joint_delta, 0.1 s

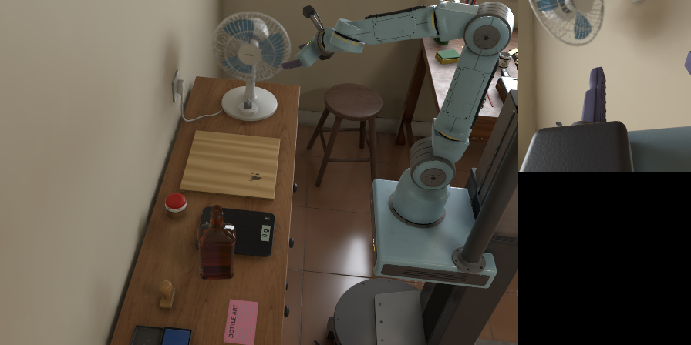R joints 4 -9 -14 123 -69 30 -135, 446 -208 1249, 59 -56 -58, 51 81 -27, 72. Torso joints 542. Camera 461 1196 2061, 4 -73 -68, -99 -10 5

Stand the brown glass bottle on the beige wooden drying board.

R496513513495496505540500
